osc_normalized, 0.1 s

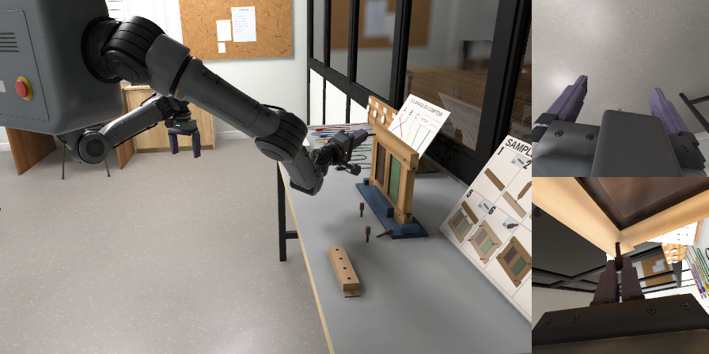R 683 -508 203, 92 -35 20, 28 19 -94, 11. L 533 102 112, 0 0 -100, 0 -100 0, 94. Base. Camera -568 -884 578, 80 47 -37, 50 -87 -4

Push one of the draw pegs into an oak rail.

[0.008, -0.013, 0.000, 0.000, 0.000, 0.000, 1.00, 0.000, 0.000, 0.000, 0.000, 0.000, 0.000, -1.00, 0.000, 0.000, 0.000]
